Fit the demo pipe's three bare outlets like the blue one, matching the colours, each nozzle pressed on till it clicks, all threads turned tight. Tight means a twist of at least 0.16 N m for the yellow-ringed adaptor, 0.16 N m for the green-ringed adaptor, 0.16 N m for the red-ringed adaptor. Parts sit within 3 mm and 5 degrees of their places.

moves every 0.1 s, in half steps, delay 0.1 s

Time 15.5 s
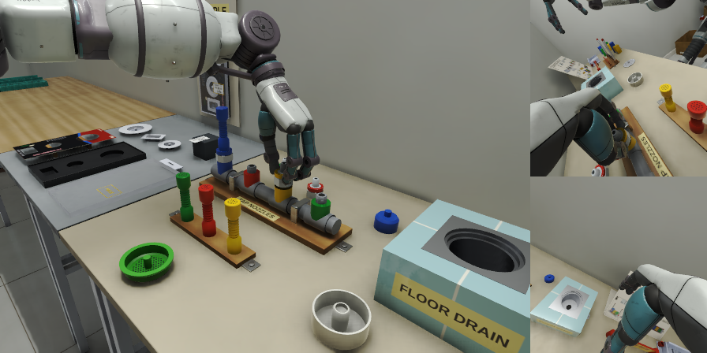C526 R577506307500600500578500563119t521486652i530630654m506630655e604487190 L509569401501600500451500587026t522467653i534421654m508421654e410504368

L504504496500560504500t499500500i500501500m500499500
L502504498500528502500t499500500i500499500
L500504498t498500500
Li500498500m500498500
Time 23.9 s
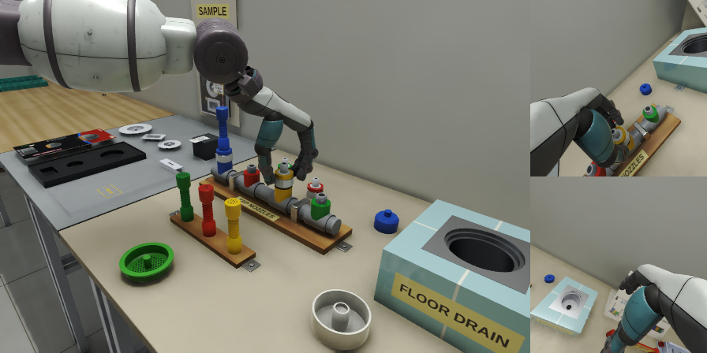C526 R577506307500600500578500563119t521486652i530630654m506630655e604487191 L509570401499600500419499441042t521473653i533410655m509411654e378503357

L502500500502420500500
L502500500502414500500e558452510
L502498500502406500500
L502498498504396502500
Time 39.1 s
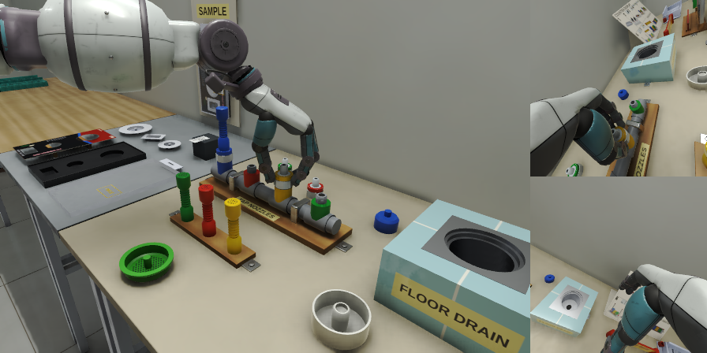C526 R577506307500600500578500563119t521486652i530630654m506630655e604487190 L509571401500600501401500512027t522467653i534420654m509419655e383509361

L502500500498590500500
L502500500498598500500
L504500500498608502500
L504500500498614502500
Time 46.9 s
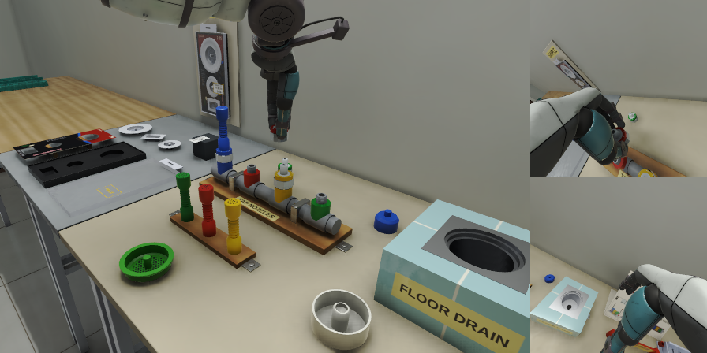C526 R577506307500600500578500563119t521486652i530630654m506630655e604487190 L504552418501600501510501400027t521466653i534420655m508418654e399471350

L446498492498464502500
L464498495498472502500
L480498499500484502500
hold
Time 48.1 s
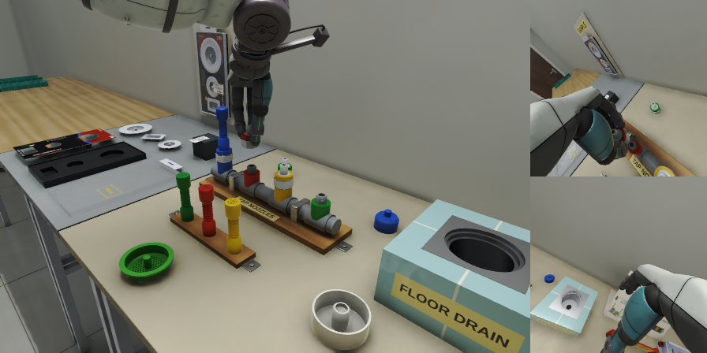C526 R577506307500600500578500563119t521486652i530630654m506630655e604487190 L494559416500600501533501406027t521466653i534420655m509418654e399472350

L500540500
L500530500
L500522500
L500516500500502500500
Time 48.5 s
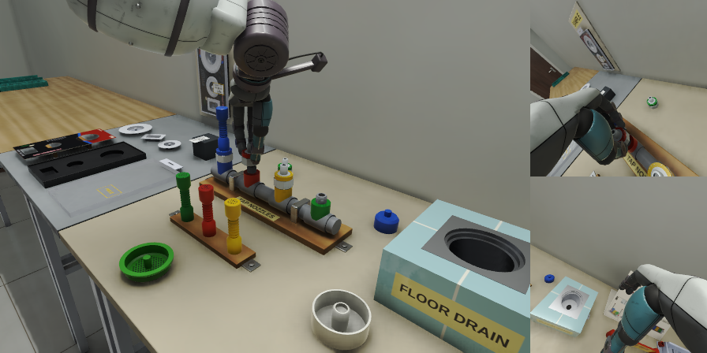C526 R577506307500600500578500563119t521486652i530630654m506630655e604487190 L494567416500600500533500406027t521466653i534420655m509418654e400474352

L500512500500506500500
L500514500500512500500
L500516500500522500500
L498512500498528500500
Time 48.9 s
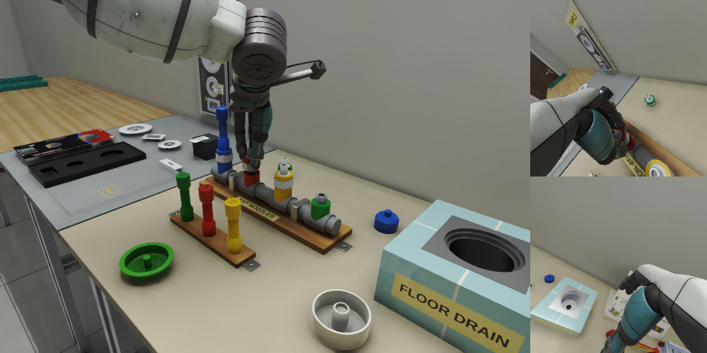C526 R578506307500600500578500563119t521486652i530630654m506630655e604487190 L494569416500600501525501403026t521466653i534420655m509418654e398476353

L498510500498530500500
L498510502500524500500
hold
hold
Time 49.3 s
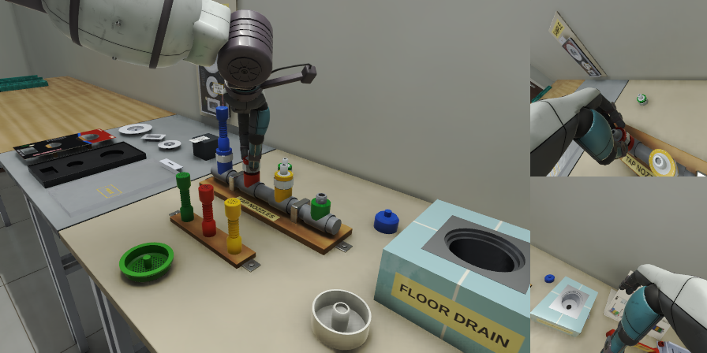C526 R577506307500600500578500563119t521486652i530630654m506630655e604487190 L494569416500600501510501401026t521466653i534420655m509418654e392479352

hold
L498510502498540500500
L498510502498578500500
L496510502498594500500e404572493
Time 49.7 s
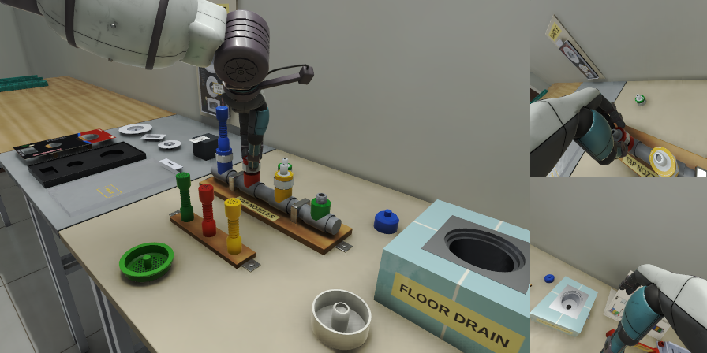C526 R578506307500600500578500563119t521486652i530630654m506630655e604487190 L494569416499600500485500401026t521466653i534420655m509418654e384485352

L496510502498588500500e426566495
L498510502498582500500
L500510502498576498500
L498508502498574498500
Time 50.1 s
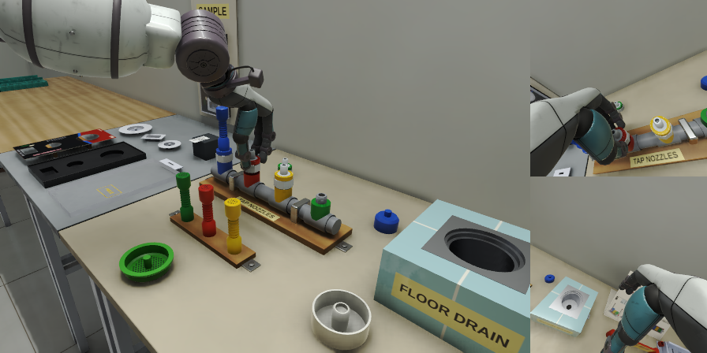C526 R578506307500600500578500563119t521486652i530630654m506630655e604487190 L494569416499600501439500421026t521466653i534420655m509419654e371498352

L500508502498572498500
L500508502498572500500e495562516
L500508502498574500500e509544518
L500508502498576500500e523524519
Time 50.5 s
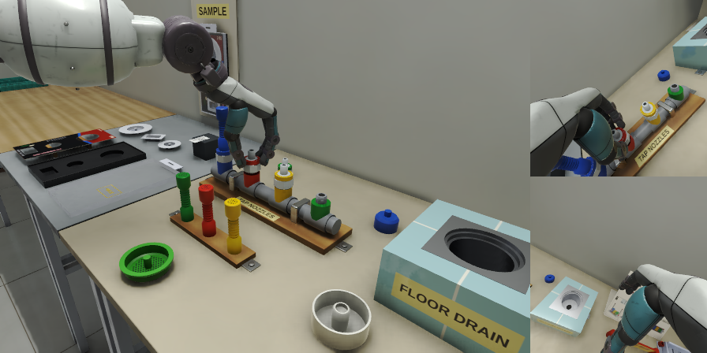C526 R577506307500600500578500563119t521486652i530630654m506630655e604487190 L493569416500600501409500459026t521466653i534420655m509419654e369509354

L500508502498576500500
L500508502498578500500
L502508502498584500500
L502508502496590500500t502477493i498511496m500510496
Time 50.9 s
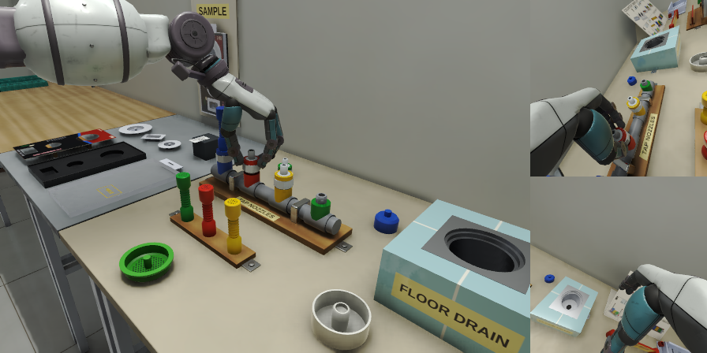C526 R577506307500600500578500563119t521486652i530630654m506630655e604487191 L493569417500600501401500517026t521466653i534420655m509419654e378508359

L502506502496572500500t501489498i499505499m500505499
L504506502498544500500t500501500i500499500m500500501
L502504500500520500500m500499500
Li500499500m500498500
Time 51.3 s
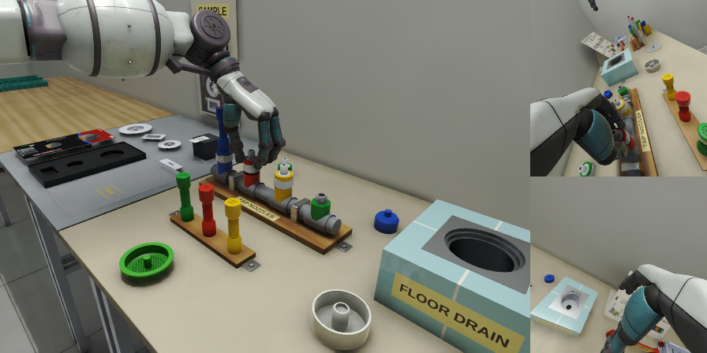C526 R577506307500600500578500563119t521486652i530630654m506630655e604487191 L493569417500600500413500549029t522469653i534419655m509419655e388506362

Lt499499500i500499500
Lt499501500i500498500m500497500
Lt499504500i500493500m500494500
Lt499506500i500491500m500494500
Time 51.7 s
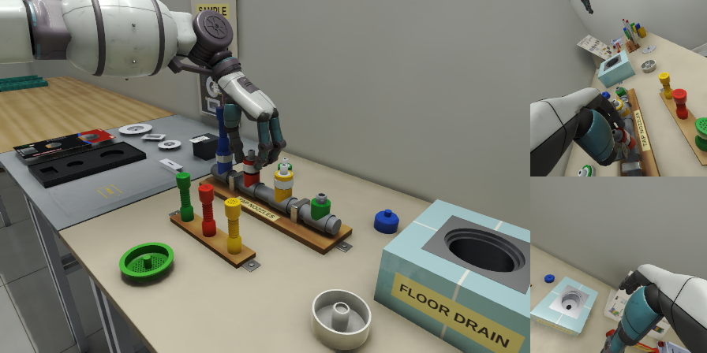C526 R577506307500600500578500563119t521486652i530630654m506630655e604487190 L493569417500600501414500551033t522470654i534417655m509416654e388506362

L500502500500492500500t499505499i500494500
L500502500500458502500t500502500
L498502500500426502500t500499500
L498500500500412498500
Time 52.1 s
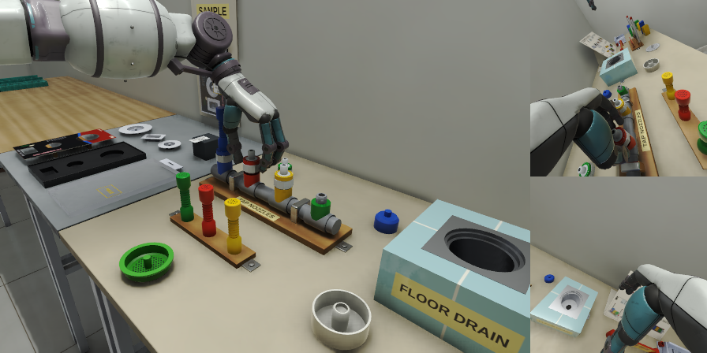C526 R578506307500600500578500563119t521486652i530630654m506630655e604487191 L493570417498600500404498528044t521475653i534410655m509411655e382507360

L498498500502416498500
L500498500502420498500t500499500
L502498500502424500500
L502500500502424500500
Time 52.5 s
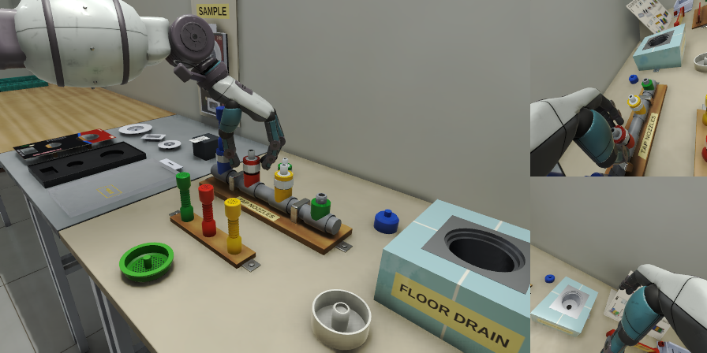C526 R577506307500600500578500563119t521486652i530630654m506630655e604487191 L493570417499600499402499479043t521474653i534410655m509411655e370510355

L500498500504426500500
L500498500504426500500
L500498500504426500500e506454490
L502498500502424500500e516478503
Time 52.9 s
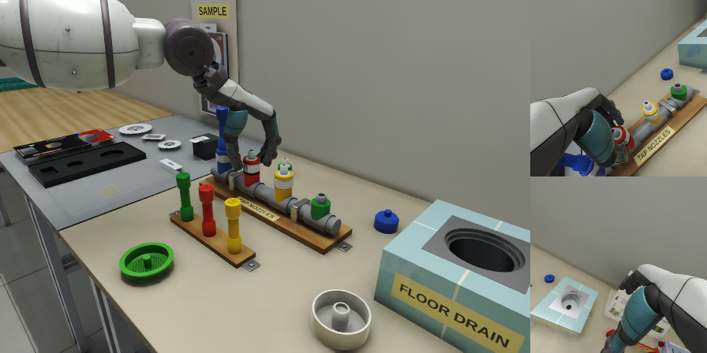C526 R577506307500600500578500563119t521486652i530630654m506630655e604487191 L493570417500600499425499434042t521473653i534410655m509411655e370503353

L502500500502418500500e525502515
L500502500502412500500e547482518
L500500502504406502500
L502496500504400502500
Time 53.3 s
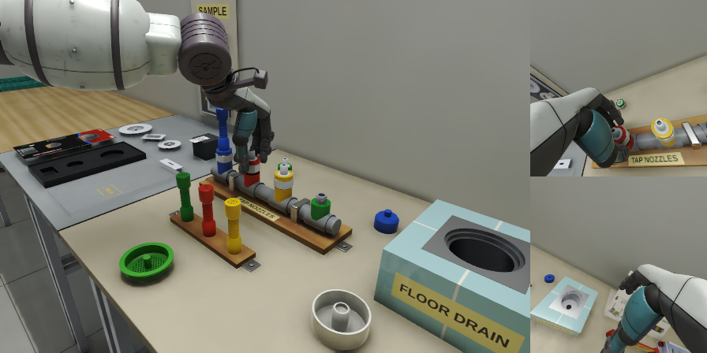C526 R577506307500600500578500563119t521486652i530630654m506630655e604487191 L493570416501600499472499404042t521473653i534410655m509411655e377498355

L504496498502396502500
L502498500502394502500
L502500502502394504500
L502500502502398504500t500498500i500502500m500501500
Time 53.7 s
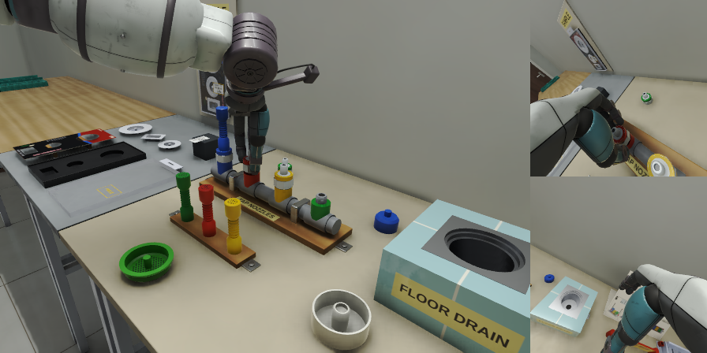C526 R578506307500600500578500563119t521486652i530630654m506630655e604487190 L493570416501600500542499409042t521473653i534410655m509411655e401482357

L502500498500424504500t500495500i500506500m500505500
L502498498500458502500t500492500i500509500m500508500
L498498500500488502500t500490500i500510500m500511500
L498498500500510502500t500489500i500501500m500511500
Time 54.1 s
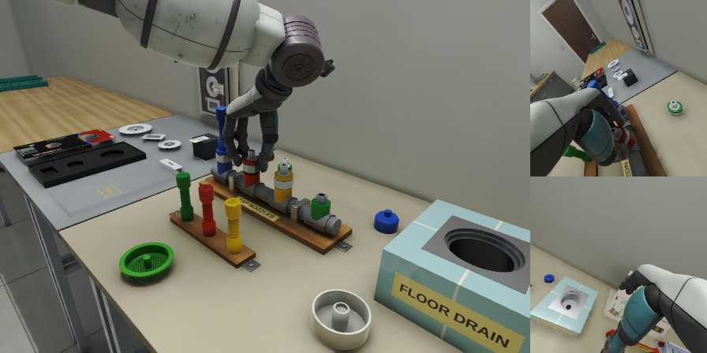C526 R578506307500600500578500563119t521486652i530630654m506630655e604487191 L494570416500600500577500436031t521468653i534416655m509416655e413479358

L500500500498550502500t500496499i499503499m500501499
L500502500498590500500t501486496i499507498m500504497
L498502500498614498500t502477492i498513496m499509494
L496500500500618498500t502475492i498514496m499512495
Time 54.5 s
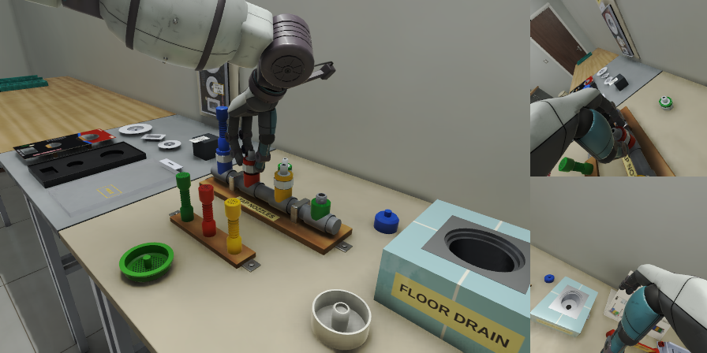C526 R578506307500600500578500563119t521486652i530630654m506630655e604487190 L493570416499600500545500411029t522467654i534417655m509418655e397484357

L498500500500612498500t502474492i498516496m499513495
L500500500500604498500
L500500500498596498500t501474492
L500500500498588498500e432578490
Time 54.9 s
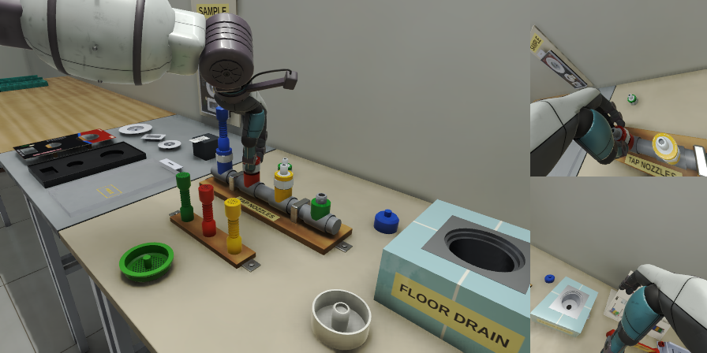C526 R577506307500600500578500563119t521486652i530630654m506630655e604487190 L493570416499600501472500404027t522466653i534418655m508419654e375502355

L500500500498582498500
L500500500498578498500
L500500500498578498500
L500500500498576498500
